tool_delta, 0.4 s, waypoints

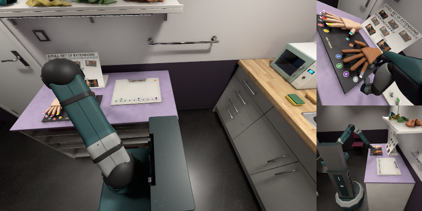R -482 711 543, -6 100 -5, -50 1 87, 16, tips 17 25 106, 17 69 108, 6 43 74. Base. Head -94 52. Camera 781, 0 78 62, 100 0 0

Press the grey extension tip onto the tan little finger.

R500495502503498497501t500499500i500500500m500500500 B500500500
